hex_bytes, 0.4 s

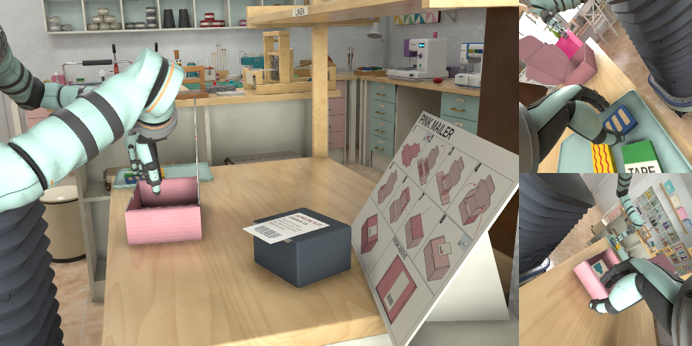R -178 220 783, 5 99 11, -32 -9 94, 34, tips 13 16 105, 17 63 105, 3 63 105. L -341 323 1290, -1 100 0, -37 0 93, 50, tips 13 -8 105, 18 -70 105, 3 -71 105. Base. Camera 1142, -1 26 97, 100 3 0

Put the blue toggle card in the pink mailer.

8008008008008008009388008008008008008008008008008047FD88C7F57FA7DD6578008008008027EA801800800800800800800
